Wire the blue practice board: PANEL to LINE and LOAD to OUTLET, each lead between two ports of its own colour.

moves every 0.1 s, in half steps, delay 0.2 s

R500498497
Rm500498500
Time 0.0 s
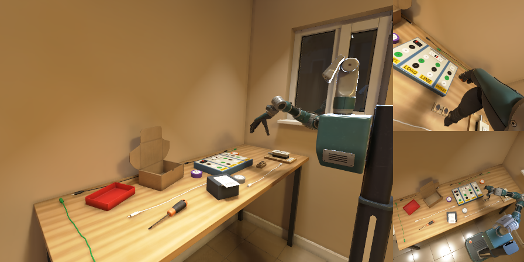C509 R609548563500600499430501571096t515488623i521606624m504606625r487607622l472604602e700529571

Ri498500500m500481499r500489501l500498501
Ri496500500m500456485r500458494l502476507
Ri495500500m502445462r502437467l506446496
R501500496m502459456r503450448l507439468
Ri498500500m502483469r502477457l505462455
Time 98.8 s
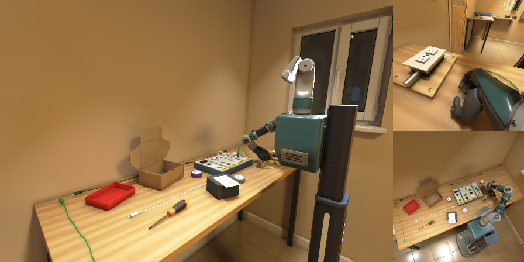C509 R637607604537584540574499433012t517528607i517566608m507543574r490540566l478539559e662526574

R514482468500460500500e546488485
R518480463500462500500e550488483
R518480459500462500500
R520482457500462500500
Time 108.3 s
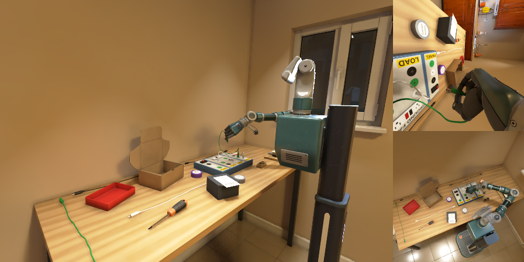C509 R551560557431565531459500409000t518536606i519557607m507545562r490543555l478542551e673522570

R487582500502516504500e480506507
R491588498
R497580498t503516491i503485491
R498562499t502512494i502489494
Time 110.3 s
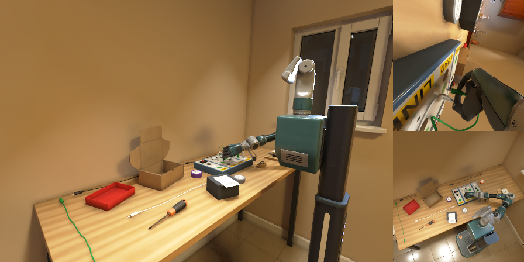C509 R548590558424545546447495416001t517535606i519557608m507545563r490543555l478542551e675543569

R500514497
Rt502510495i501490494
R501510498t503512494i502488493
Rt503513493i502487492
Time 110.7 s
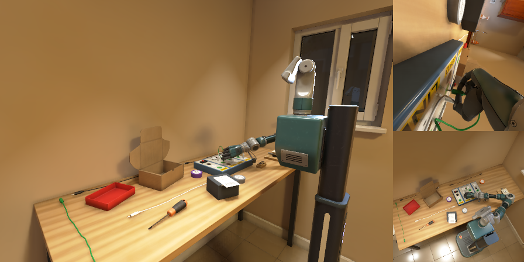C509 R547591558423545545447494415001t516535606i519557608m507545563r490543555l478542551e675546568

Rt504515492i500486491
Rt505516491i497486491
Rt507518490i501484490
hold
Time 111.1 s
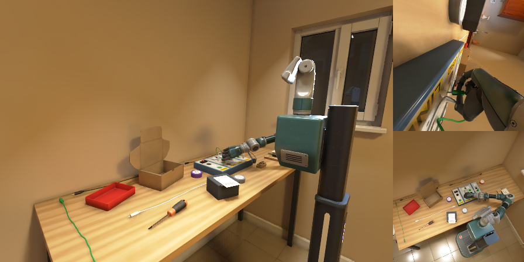C509 R548592558423545546447495416000t513536605i521556607m507545563r490543555l478542551e674546568

Ri502483489
hold
hold
hold
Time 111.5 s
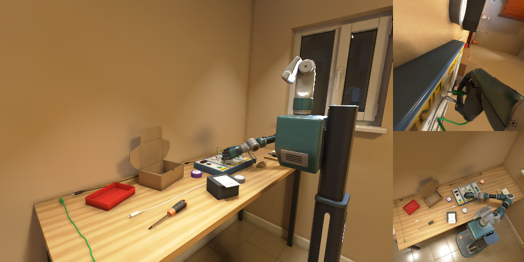C509 R548592558423545546447495416000t512536606i519556608m507545563r490543555l478542551e675546568

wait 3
R501506498
R504508498t508523485i504478484
R504514498t509524483i505477482
R506518499500500497500t509525483
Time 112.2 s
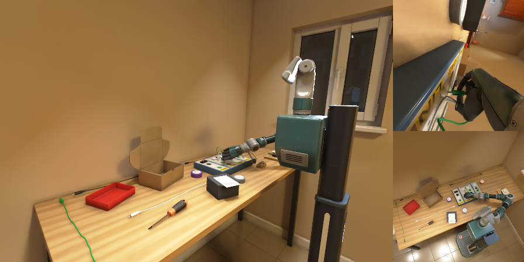C509 R548592558423545546447495416000t512537605i519556608m507545563r490543555l478542551e675546568

R506522499
R506522502
R506522505
hold
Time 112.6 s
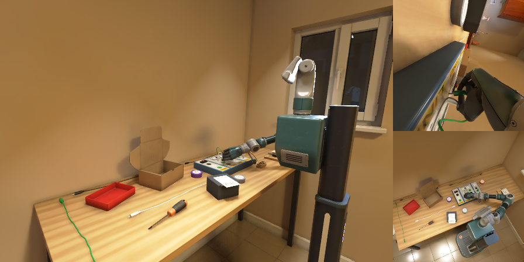C509 R548594557423545545447495415000t509538604i519556608m507545563r490543555l478542551e674546568

hold
hold
R505520506t513523484i505475481
R504522505i506475481
hold
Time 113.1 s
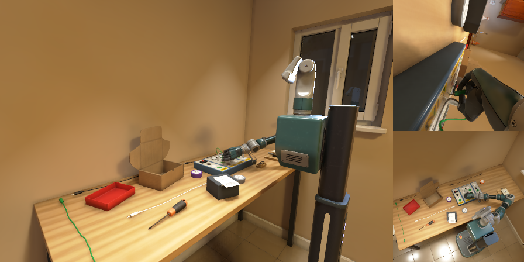C509 R548594557423545545447494415000t507539604i519556608m507545563r490543555l478542551e674547568

Rt514523484
hold
hold
R506508509t514520486i505476483
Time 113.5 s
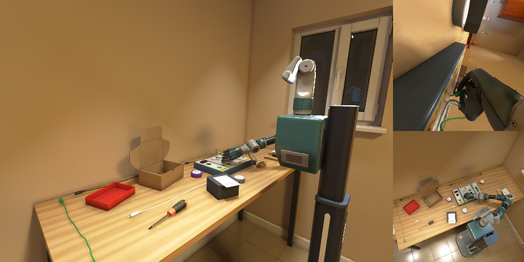C509 R548595556423545545447494415000t506541604i519556608m507545563r490543555l478542551e674547568

R506498509500502497500t514519488i505477485
R504486505496500495500t514518489i504479486
R496474495493498490500
R494470491491498486500t514516492i503484489m500500499l501500500
R496474489489498484500t513512495i502487492r500501499l500500499
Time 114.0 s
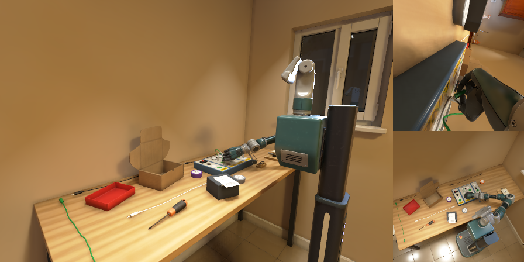C509 R549594559425548545447494416000t505539604i519554608m507545563r490543555l478542551e674541570

R497478490488498483500t512509497i501490495
R500482497491500486500t512510496
R502488501i501490493l501500500
R503496500498500496500m500500501r500499501
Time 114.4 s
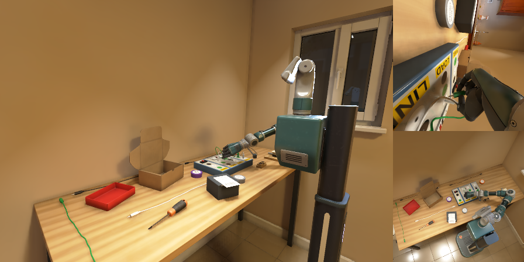C509 R549590557429558540447494415000t509537606i520554609m507545562r490544555l477542550e668528572

hold
hold
hold
R501474488
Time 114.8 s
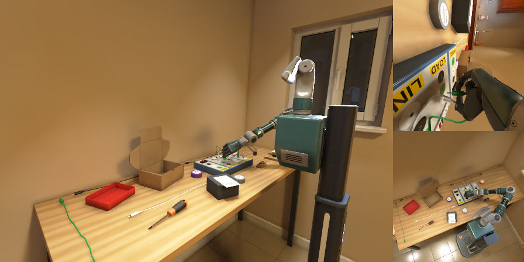C509 R549588558432562539447494416000t512536607i521555610m507545562r490543555l478542550e665519573

R507444480
R513412472501502498500t506513494i500488493l500499501e525440484
R518400466499504494500t506512494i499489493e531440478
R520392463494510491500e541462478
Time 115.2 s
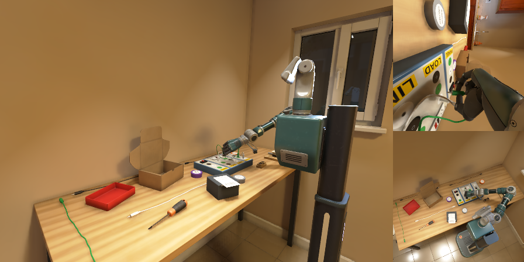C509 R550583557432562539447495416000t513536607i521556610m507545563r490543556l478542550e666515572

R522394464491516486500e539488482
R522400467487522480500e530492487
R520412470484524478500
R517428478481526478500
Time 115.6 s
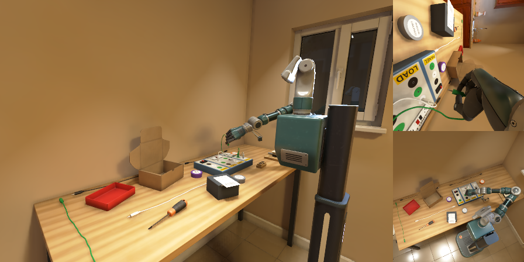C509 R554563551438567541441495419000t514535608i518556610m507545563r490543556l478541551e674508568

R515444484481526478500
R513466492478528479500
R511486498478528479500
R507510508477528480500
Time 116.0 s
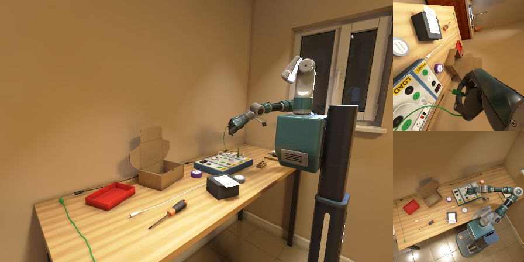C509 R559548547457580541427496431000t514535608i518556610m507545563r490543556l478541551e674502566

R504530515478526483500e487492500
R503554520476526485500
R503566522476528485500
R505580524475528486500e488538519
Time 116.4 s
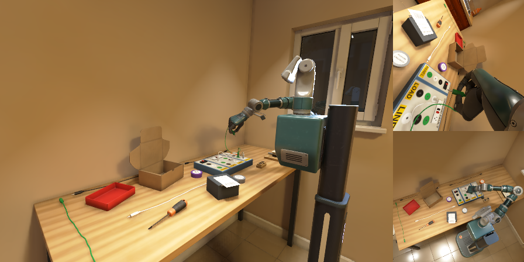C509 R561549548476591534415498447000t514535608i518556610m507545563r490543556l478541551e671498565

R505588524474528488500
R509594522474528491500e497552518
R512594517474528491500e499554514
R517592508473528492500
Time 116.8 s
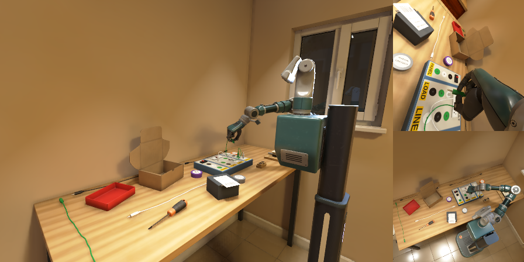C509 R563565553491597520406499465000t514535608i518556610m507545563r490543556l478541551e668503568

R523586500473528492500e510552507
R531576488474528495500e529554502
R540566477474528498500
R548554463473528500500
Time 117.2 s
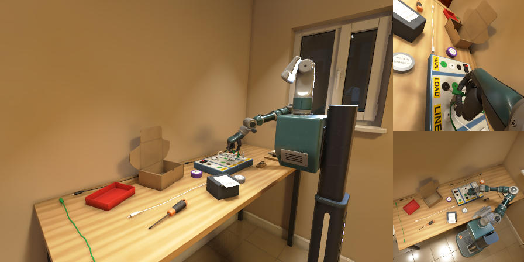C509 R566584555499600503401500484000t514535608i518556610m507545563r490543556l478541551e669513571

R553542452473528500500
R560532440473528500500
R565526434474528501500
R569522425476524502500
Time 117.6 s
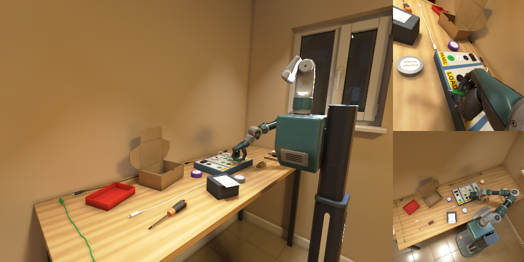C509 R575595548499599484400500504000t514535608i518556610m507545563r490543556l478541551e677522569

R571520419480520503500t503512494
R566524422487512500500
R550524440
R524516468
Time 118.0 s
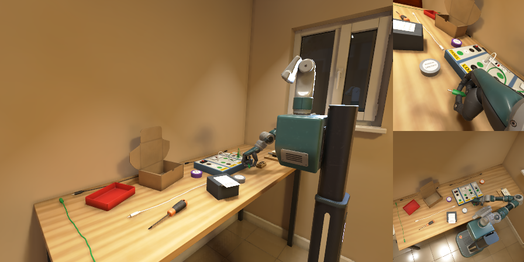C509 R589600534494595468402500521000t514535607i518556610m507545563r490543556l478541551e693529561

R506506489500500500500
hold
hold
hold
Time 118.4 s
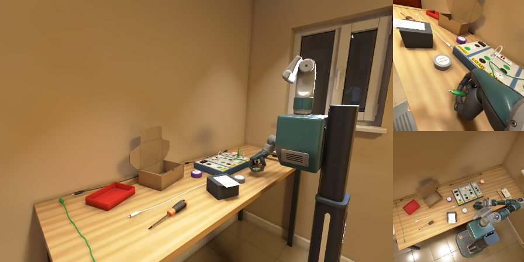C509 R596603526493594466403501523000t513535607i518556610m507545563r490543556l478541551e698530556

hold
hold
R502510494494492501500
R503518492492484501500
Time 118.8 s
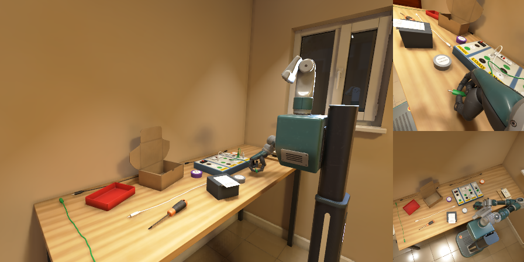C509 R596603526493594466403501523000t513535607i518556610m507545563r490543556l478541551e698530556

R503524492489480502500
R500522493488480503500
R499522494490484503500e487506508
R500522497493490502500e489510504
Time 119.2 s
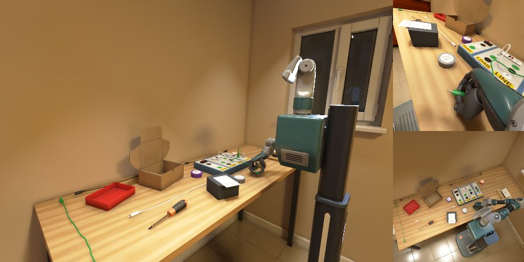C509 R596607525496591458401501511000t513535607i518556610m507545563r490543556l478541551e696530558

R501516496e494510501
hold
hold
hold
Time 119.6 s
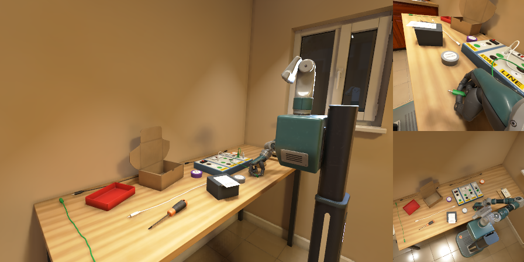C509 R596610525497589455400500507000t513535607i518556610m507545563r490543556l478541551e695532559

Rt502506498i501494497
Rt500501500i500499500
Rt500499500i500501500
Rt500498500
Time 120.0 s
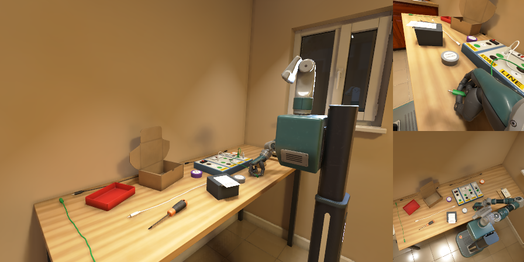C509 R596610525497589455400500507001t513535607i518557610m507545563r490543556l478541551e695532559

Rt500497500i500501499
Rt500497500i500502499
Rt502494500i499507498m500499504r500499504l501499503
Rt504494500i500505498m500498507
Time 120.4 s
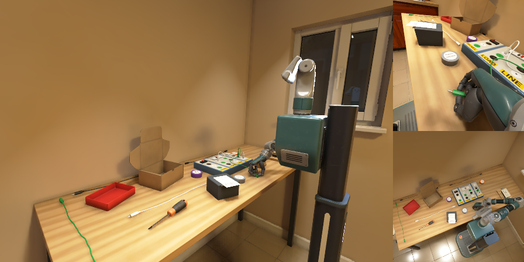C509 R596610525497589455400500507004t513533607i518559610m507545563r490543556l478541551e695532559

Rt504496500i500502499m500498507r500498507l501498506
Rt502502500m499500506
R499492502500498500500t501500500i499503500m499500505r500500503l500500503
R496480509498494499500r500500502l500500502
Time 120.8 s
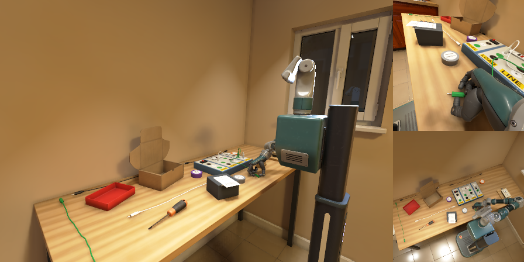C509 R596610525497589455400500507011t517527607i518564608m507543570r490541562l479539556e695532559

R492476521496488499500m500500502r500500502
R491482528493478500500
R492476531490472500500r500499501l501500501
R493454530488470499500
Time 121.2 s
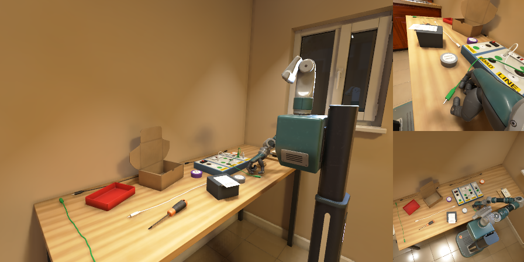C509 R596607528500588453400501501013t517527607i517567608m506543574r490541565l478539559e695531559

R492440527488472499500
R490442523490474500500
R490470517493482500500
R493504510
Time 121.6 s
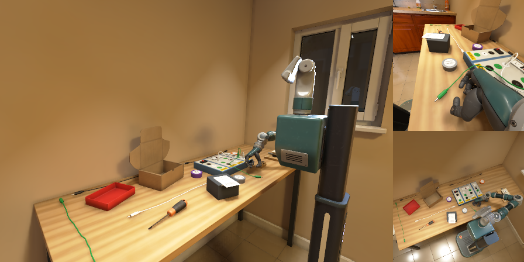C509 R595598534510585448402501481013t518527607i517567608m506543574r490540566l479539559e690530562

R499524502498498499500
hold
R500506497
hold
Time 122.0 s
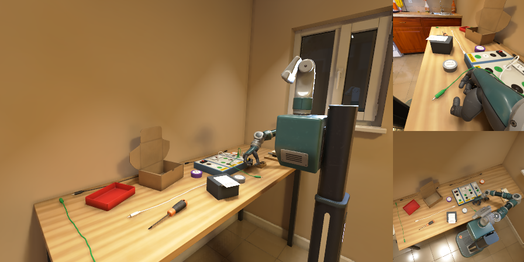C509 R593598536514583446403500475013t518527607i517567608m506543574r490540566l479539559e686531564

hold
R498496489500490500500e484490508
R496494479500482500500
R493492472500472500500
R493494470500468500500
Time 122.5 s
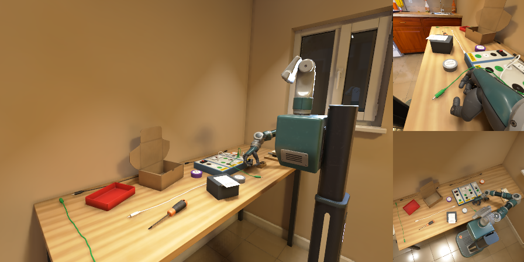C509 R593598536515583446404500473013t518527607i517567608m506543574r490540566l479539559e685530565

R493492470500464500500
R490494470500464500500
R489498474500462500500
R491502478500462500500
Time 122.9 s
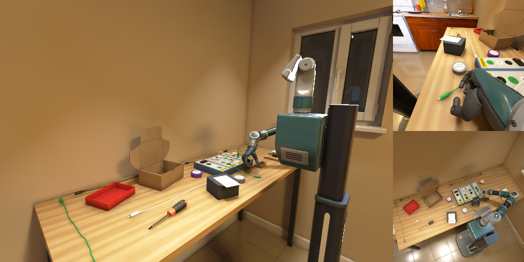C509 R592597531526583451411500454013t518527607i517567608m506543574r490540566l479539559e677530569

R491504486500462500500
R491506488502464501500
R490506493502464501500e439504511
R491504496500462500500e437500510
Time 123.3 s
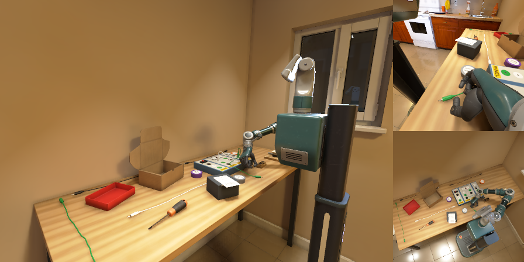C509 R591597527538583459427500432013t518527607i517567608m506543574r490540566l479539559e665531573

R490500497500462500500
R489496494500464500500
R489492492500464500500
R488488489500464500500
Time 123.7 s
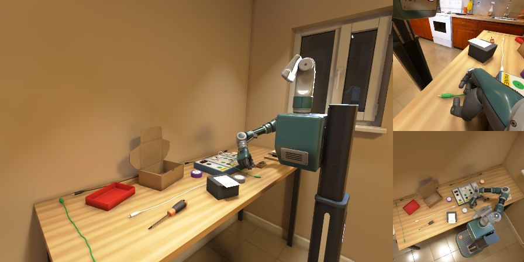C509 R589598527547583470447500415013t518527607i517567608m506543574r490540566l479539559e653531575

R487488488500466500500
R486494485500472500500
R490514487501482498500e460504497
R494532491e472512497
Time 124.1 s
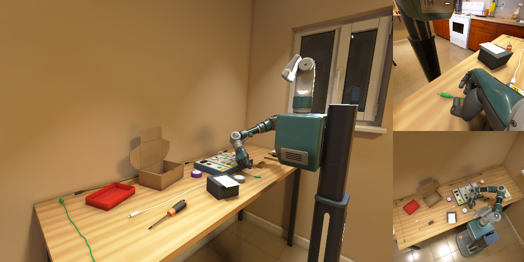C509 R587596526552583482469499405013t518527607i517567608m506543574r490540566l479539559e642532575

R498528493e487512498
Re500504500
hold
hold
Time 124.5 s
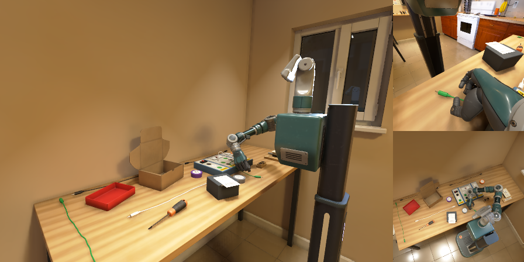C509 R586600524554583487477500403013t518527607i517567608m506543574r490540566l479539559e636533575

hold
R519508494
R538516489
R552526487500502500500
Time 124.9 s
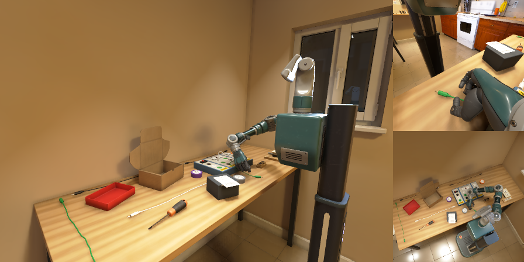C509 R586600524554583487477500403013t518527607i517567608m506543574r490540566l479539559e636533575

R548530486
R536532489
R520530493t500503500i500497500
R508524496t500505498i501495498m500500499
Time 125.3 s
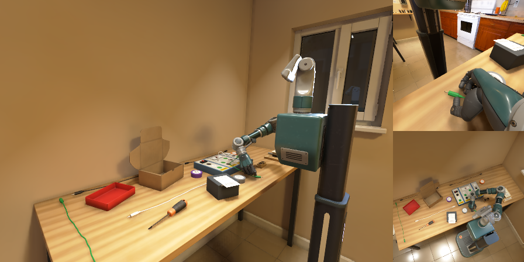C509 R596606522554583486476500403013t518527607i517567608m506543574r490540566l479539559e643535575

R501518498t500502500i500498500m500501500
R500508497502500501500t500504498i501495498
Rt501509496i502491496m500500497r500500497l500500498
Rt501511495i502489494
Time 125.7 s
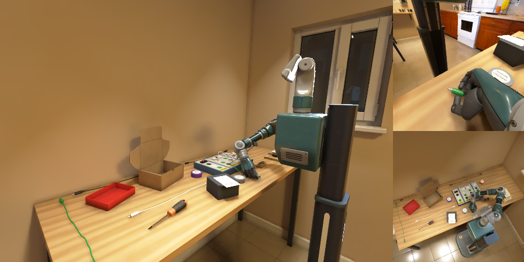C509 R597610522554583486476500403008t518531606i518564608m506544573r490540566l479539559e644538575

Rt500496502i499504502m500500501r500500501l500500501
Ri498506503m500500502
Rt499493503i498507503m500500502r500500503
Rt499497501i499503501m500500501r500501502l500500502
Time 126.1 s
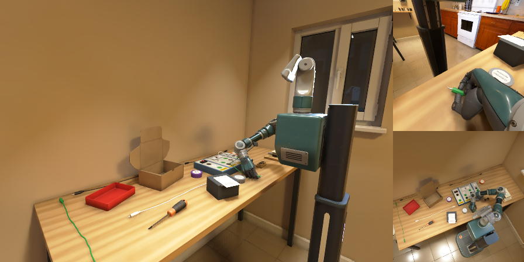C509 R597611522553584487476500403004t518534605i518561606m506543572r490540564l479539559e644538575

Rt499503500i500496500l500500501
Rt500504500
Rt500504500i501495500r500500499l500500499
Rt500503500i501495500
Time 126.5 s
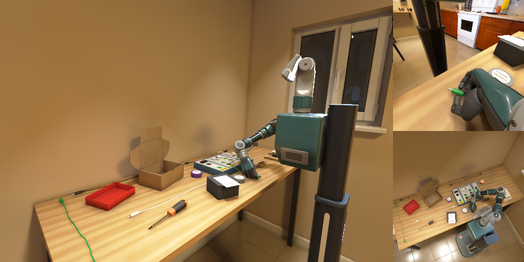C509 R597610522553584487476500403007t518531606i518563608m506543574r490540567l479539561e645538575

Ri501495500
Rt500499499i500498499
Rt500507496i501492495m500500499r500500498l500500498
Rt502515492i503486491m500500497r500500497l501500497
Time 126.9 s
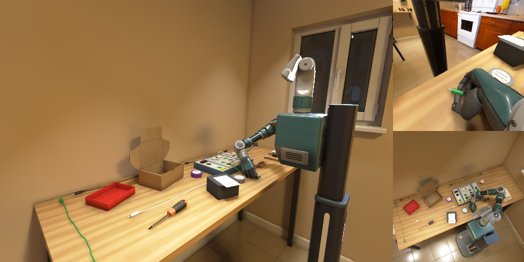C509 R597610522553584487476500403002t518534607i519558609m506543574r490540566l479539560e644538575

Rt501514493
R501492498t501512494i502488494m500500497r500500497l501501497
R501482498m500500497r500500497e502488501
R500464497m500500497r500500497l500500498e508476503
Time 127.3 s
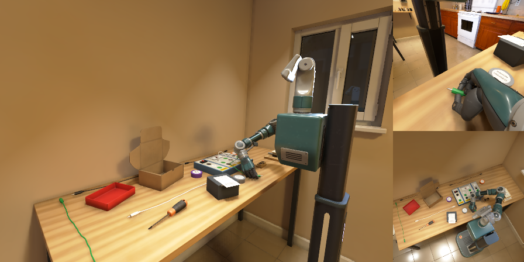C509 R597610522553584487476500403000t518535605i519557607m506543571r490540563l479539557e644538575

R500460497t502508497i496493497m500500497r500500497l500500498
R500472497i494494497m500500497l500500498
Ri495493496m500500497r500501497l500501498
Ri499490495m500500497l500501498
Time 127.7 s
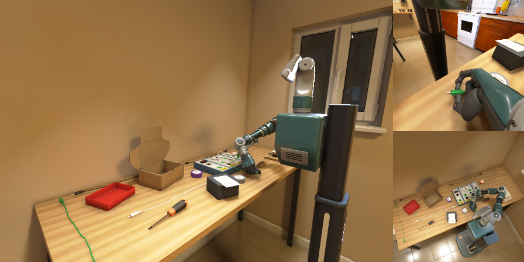C509 R597604522553584487476500403000t516535606i523556608m506544567r491540560l479540554e646534575

hold
Rt501509496m500501498r499501499l500501499
R500496497
R493480502500502503500
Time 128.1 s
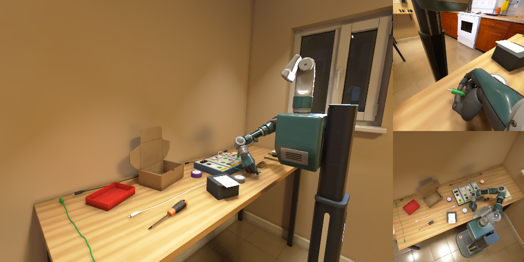C509 R597604522554583487476500403000t517535606i519557609m506544564r491541557l479541552e646534575

R484460508502506507500r500501499
R478454513505512516500
R475460516508516526500
R474466518510520530500
